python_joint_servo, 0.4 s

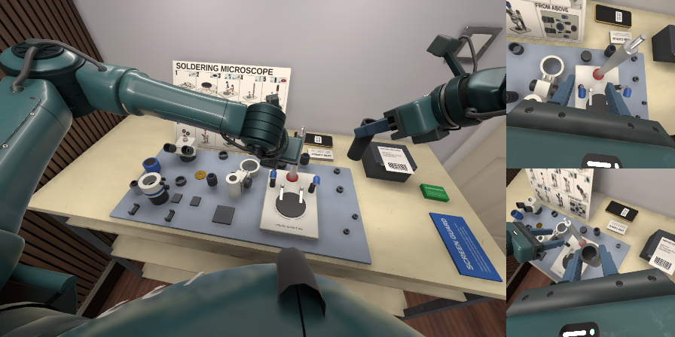R joints 93 64 -78 123 -96 60 -157, 476 -160 1116, 53 45 -72, 64 -77 -1, 31. L joints 99 24 -103 115 -124 72 -91, 481 10 1006, 58 -15 -80, -20 -98 4, 56. Torso joints 413. Base. Head 10 46. Camera 109 14 1342, 68 12 -72, 17 -99 0
right.servo_j([1.628, 1.115, -1.360, 2.148, -1.679, 1.056, -2.740])
right.gripper.move(0.031)
left.servo_j([1.730, 0.417, -1.790, 2.008, -2.165, 1.255, -1.589])
left.gripper.move(0.056)
torso.move(0.413)
base.move(0.000, 0.000, 0.000)
head.move(0.173, 0.802)

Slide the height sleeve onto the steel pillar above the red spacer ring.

right.servo_j([1.670, 1.050, -1.332, 2.093, -1.637, 1.106, -2.745])
right.gripper.move(0.000)
left.servo_j([1.750, 0.414, -1.746, 1.962, -1.988, 1.389, -1.492])
head.move(0.171, 0.801)
